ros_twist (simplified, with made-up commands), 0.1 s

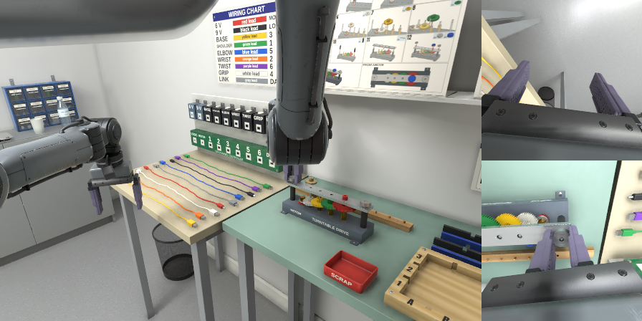R 508 -395 885, 0 0 -100, 76 65 0, 24. L 482 108 876, 0 0 -100, 0 100 0, 94. Base. Camera -295 -109 1261, 93 -15 -35, -18 -98 -5

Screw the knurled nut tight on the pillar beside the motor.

right_twist: {linear: {x: 0.000, y: 0.000, z: 0.000}, angular: {x: 0.00, y: 0.01, z: -2.06}}
right_gripper: {position: 0.000}
left_twist: {linear: {x: 0.000, y: 0.000, z: 0.000}, angular: {x: 0.00, y: 0.00, z: 0.00}}
left_gripper: {position: 0.094}
cmd_vel: {linear: {x: 0.000, y: 0.000}, angular: {z: 0.00}}
